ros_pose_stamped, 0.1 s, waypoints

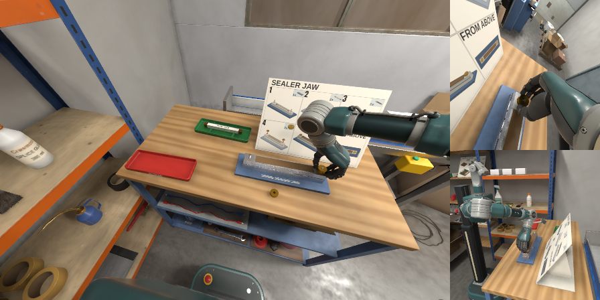R 501 -258 83, 0 0 -100, -17 -99 0, 23, tips 15 27 124, 21 65 125, 4 66 125, -13 63 122, -27 65 109. Base. Camera 130 13 522, 65 14 -75, 21 -98 0
pose: {position: {x: 0.5008, y: -0.2577, z: 0.0827}, orientation: {x: 0.996, y: -0.085, z: 0.001, w: 0.001}}
gripper: {position: 0.0231}
thumb: {thumb_x: 0.0153, thumb_y: 0.0272, thumb_z: 0.1242}
index: {index_x: 0.0213, index_y: 0.0649, index_z: 0.1254}
middle: {middle_x: 0.0036, middle_y: 0.0657, middle_z: 0.1250}
ring: {ring_x: -0.0126, ring_y: 0.0627, ring_z: 0.1216}
little: {little_x: -0.0274, little_y: 0.0649, little_z: 0.1093}
base: {forward: 0.0000, left: 0.0000, turn_left: 0.000}

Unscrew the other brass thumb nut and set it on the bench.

pose: {position: {x: 0.5008, y: -0.2578, z: 0.0829}, orientation: {x: 0.999, y: -0.033, z: 0.001, w: 0.000}}
gripper: {position: 0.0054}
thumb: {thumb_x: 0.0184, thumb_y: 0.0570, thumb_z: 0.1127}
index: {index_x: 0.0203, index_y: 0.0508, index_z: 0.1199}
middle: {middle_x: 0.0047, middle_y: 0.0585, middle_z: 0.1220}
ring: {ring_x: -0.0126, ring_y: 0.0627, ring_z: 0.1215}
little: {little_x: -0.0272, little_y: 0.0649, little_z: 0.1093}
base: {forward: 0.0000, left: 0.0002, turn_left: 0.001}
